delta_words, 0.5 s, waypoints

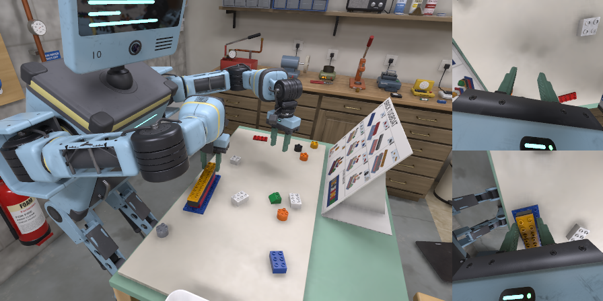R -37 503 724, -1 100 -1, 96 0 -26, 37. L 207 471 823, 0 100 0, -66 0 76, 44. Base. Camera 571, 1 52 85, 100 -3 0

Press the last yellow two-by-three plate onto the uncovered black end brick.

R up 6 tipaway 0 L right 0
